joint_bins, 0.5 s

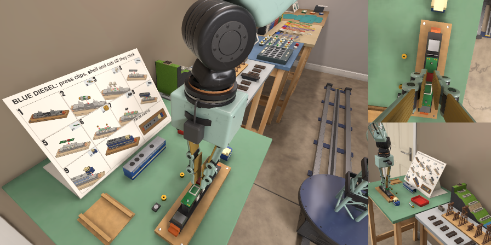R joints 41 57 78 0 45 -41, 740 -609 87, 0 0 -100, 0 100 0, 13. Torso joints 248. Camera 1024 -483 505, -66 -42 -62, -54 84 1

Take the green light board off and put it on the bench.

143 122 141 128 121 113 12 128
